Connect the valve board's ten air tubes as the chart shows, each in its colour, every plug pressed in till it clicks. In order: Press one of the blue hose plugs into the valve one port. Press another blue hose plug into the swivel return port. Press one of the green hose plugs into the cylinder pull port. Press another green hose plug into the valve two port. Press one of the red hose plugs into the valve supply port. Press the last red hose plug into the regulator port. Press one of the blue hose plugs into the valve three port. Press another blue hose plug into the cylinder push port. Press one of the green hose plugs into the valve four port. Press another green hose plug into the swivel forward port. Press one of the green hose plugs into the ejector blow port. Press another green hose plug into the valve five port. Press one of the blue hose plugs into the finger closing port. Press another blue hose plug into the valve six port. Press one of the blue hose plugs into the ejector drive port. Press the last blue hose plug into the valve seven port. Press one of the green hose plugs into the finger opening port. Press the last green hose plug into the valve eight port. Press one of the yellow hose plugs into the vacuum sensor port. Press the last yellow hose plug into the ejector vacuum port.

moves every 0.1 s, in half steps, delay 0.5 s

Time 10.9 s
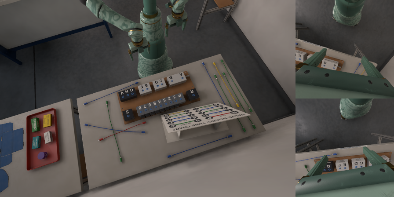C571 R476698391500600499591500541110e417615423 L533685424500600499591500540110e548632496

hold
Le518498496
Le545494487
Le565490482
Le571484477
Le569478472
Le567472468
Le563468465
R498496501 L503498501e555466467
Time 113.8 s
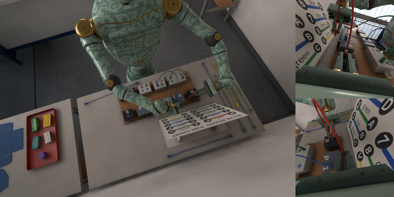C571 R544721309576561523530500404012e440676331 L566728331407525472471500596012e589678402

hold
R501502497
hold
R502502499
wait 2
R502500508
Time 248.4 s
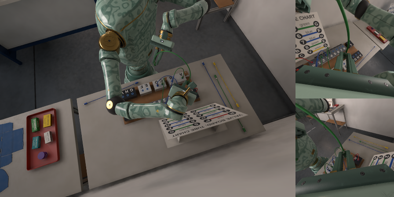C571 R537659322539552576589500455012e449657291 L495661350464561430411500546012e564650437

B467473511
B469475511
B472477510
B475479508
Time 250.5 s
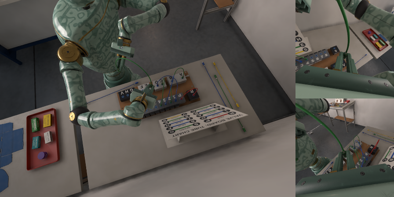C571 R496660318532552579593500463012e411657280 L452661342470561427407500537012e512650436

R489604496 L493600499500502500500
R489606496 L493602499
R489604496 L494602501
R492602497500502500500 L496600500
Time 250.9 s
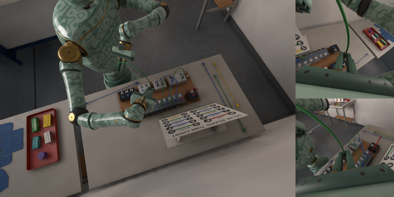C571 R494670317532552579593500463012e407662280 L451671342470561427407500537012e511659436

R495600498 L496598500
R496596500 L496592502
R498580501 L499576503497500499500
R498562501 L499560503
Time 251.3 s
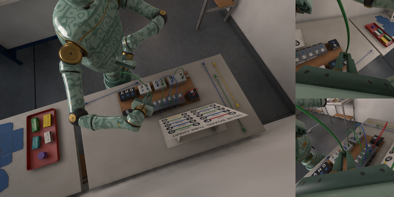C571 R492693316532552579593500463012e403670281 L450693341470561427408500538012e508673439

R498538501 L499540503500500500500
R497520499 L500520500
R500508500 L500508500
R501504502 L498502501
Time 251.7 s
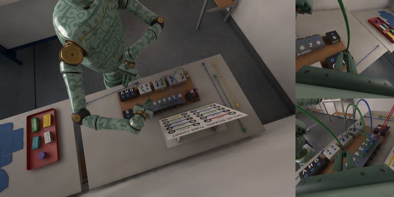C571 R491714316532552579593500462012e403677284 L449713341470561427408500538012e503685443

L498500501
hold
hold
R505500497 L505500497
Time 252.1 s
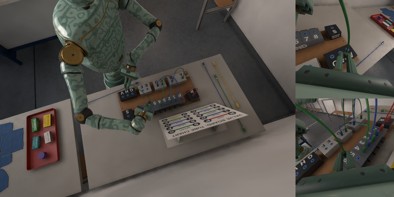C571 R491721315533552579592500462012e403679285 L449721341470561427408500538012e502688444

R513500494502500499500 L514500493498500501500
R525502488504500498500 L524502486496500502500e507490501
R534506484504502498500 L533504482495500503500
R535508485 L533506482
R528510489502500499500 L526508485496500502500
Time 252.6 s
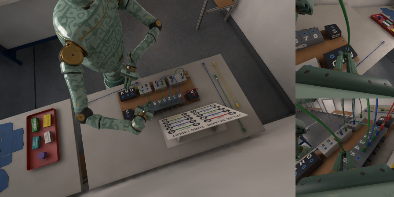C571 R492721316533552579592500462012e404679285 L449721341470561427408500538012e502688444

R518512491 L515512490
R509514496 L509516496
R504514498 L504516498
R501516502 L500516500
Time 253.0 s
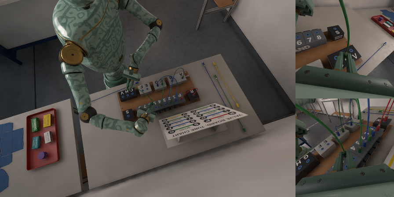C571 R497723313533550580592500462012e412680288 L455722338469558425408500538012e503687444

R498516501 L498516501
R498514501 L498514501
R498516501 L498512501
R499516503 L498512501
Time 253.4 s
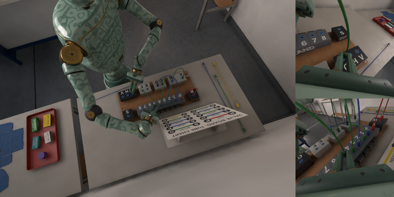C571 R501725311533549580592500462012e416681289 L458725336468557424408500538012e502687444

hold
hold
hold
R499518503 L498514501
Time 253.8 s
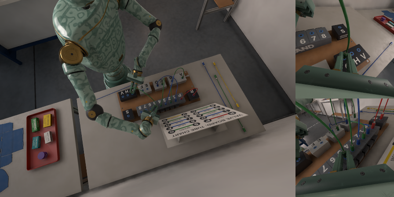C571 R501727311534549581592500462012e417682290 L458727336469557424408500538012e501689445

R499524503 L498520501
R499526503 L498524501
R499522503 L498524501
R499520503
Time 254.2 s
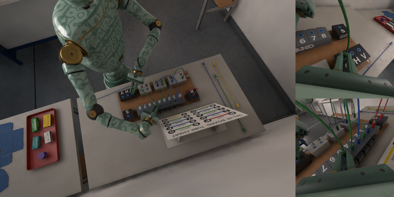C571 R501728311534548581592500462012e417682290 L458728336469556424408500538012e501689445

R499518503
R499512503 L498508501
R499506503 L498502501
hold
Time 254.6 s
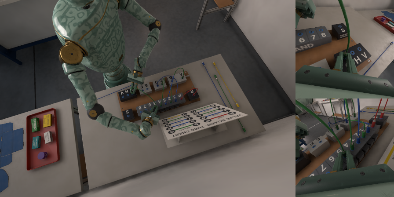C571 R501729311534548581592499462012e418683291 L458729336469556423408501538012e501690445

hold
R500500500500500500500
hold
hold
hold
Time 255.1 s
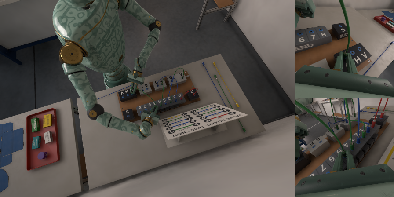C571 R501729311534548581592500462012e417683291 L458729336469557424408500538012e501690445

R500500500500500500512 L499500503502502499512
hold
L500500500500500500500
L498500501
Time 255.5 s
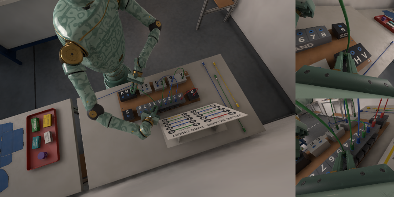C571 R501729311534548581592500462012e417683291 L458729336469557424408500538012e501690445

hold
R499500503498500501500
R498502501 L501498502
R496496497498500501500 L503492507
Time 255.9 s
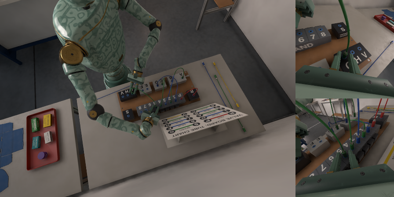C571 R501729311534548581592500462024e417683291 L458729336468557424408500539024e501689445

R494488492 L504486514
R491476486 L507478519
R489466481 L510472526
R490456478 L510460526
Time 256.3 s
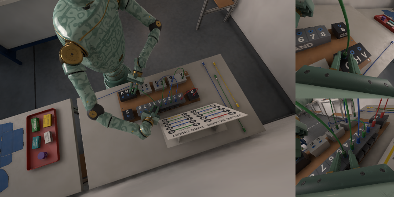C571 R501729311533549581592500462024e417683291 L458729336468557424408500539024e501689445

R491446480 L511446523502500499500
R493432486495500504500 L515432522505500497500
R493424490490500507500 L521420521509500496500
R494420496483500510500 L532416525514502493500e539410499
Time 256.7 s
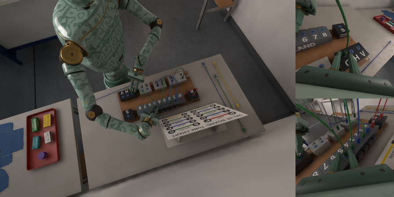C571 R500725308533549580592500462024e415680289 L460725340468557424408500539024e504687449

R495420503477500513500 L543416530521502488500
R494426507473500517500 L551424538526502485500
R494430510467500520500 L558430543530502484500
R493434512464500522500 L565434549532502483500
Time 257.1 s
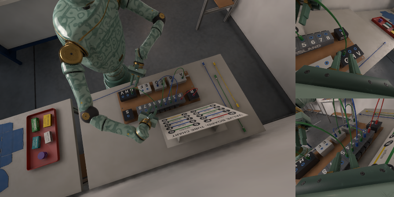C571 R498712305532553578592501461024e412674284 L463711345470560426408501538024e509678452

R491440513464500522500 L569438551533502482500
R491444513462500523500 L575444555538502482500
R490450511458500524500 L578450556540502481500
R490456511455500526500 L582458561540502481500
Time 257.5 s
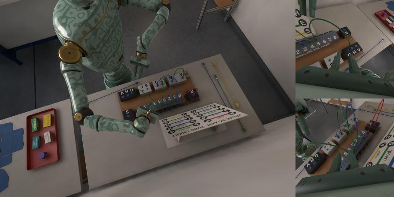C571 R497696306525571566592504460024e411663281 L474695352476575438408503539024e516656453

R490464511455500526500 L584464564541504478500
R491474513452502525500 L585474566542504478500
R489482514450502526500 L587482567545502479500
R488490512450500526500 L591488570545502479500
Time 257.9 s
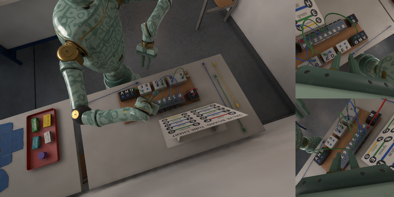C571 R495684308513590542590507458024e417651281 L489683364486590460409505541024e517635456

R488494512449500524500 L593494569545504479500
R488494512449502522500 L593496569547504478500
R488494512449502522500 L592496572548502479500
R490494511450502521500e552434562 L585494566544502481500
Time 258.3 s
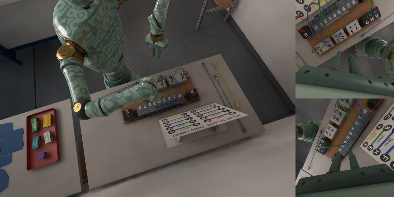C571 R493678310496600508588508454024e427638285 L507677378500599489411505545024e513620456

R492492511456502519500e545440563 L576494557538502482500
R493492508467500514500e533458551 L558494543531502485500
R494496505479500508500e521474534 L538496528522502490500
R496496502491500504500 L519498513
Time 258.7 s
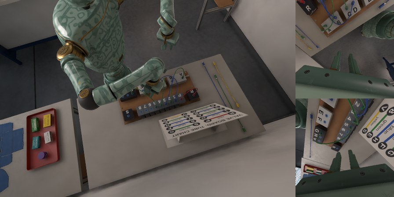C571 R490677313479594472586504450024e438626294 L526677392514597521412502548024e509611452

L507498506
R499500503500500500500
hold
L499500498502500499500
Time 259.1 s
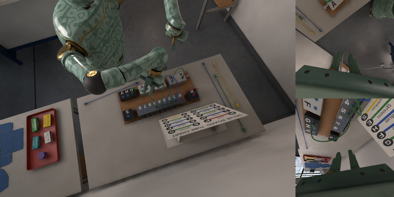C571 R489677314470581450586500449024e445617305 L538676402523588541413499549024e506608446

B497500495
B490501484
R496498500 L496498502 B481501471
B473502458
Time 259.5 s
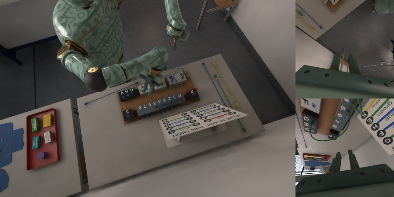C571 R489676314469580449586500449024e446616306 L539676403524587542413500549024e506608446

B466503447
B461504437
B456505430
B453506426
